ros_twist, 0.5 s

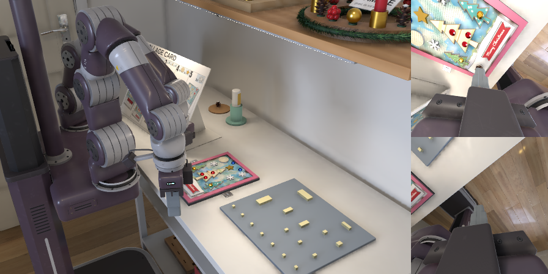R 115 -449 898, 1 1 -100, -42 -91 -1, 0. L 253 -185 835, 0 1 -100, -95 -30 0, 0. Base. Camera -173 -1141 1495, 42 77 -48, 87 -49 -3

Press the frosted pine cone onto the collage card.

right_twist: {linear: {x: 0.000, y: 0.000, z: 0.000}, angular: {x: 0.00, y: 0.00, z: 0.00}}
right_gripper: {position: 0.000}
left_twist: {linear: {x: 0.001, y: 0.001, z: -0.014}, angular: {x: 0.00, y: 0.00, z: 0.00}}
left_gripper: {position: 0.000}
cmd_vel: {linear: {x: 0.000, y: 0.000}, angular: {z: 0.000}}
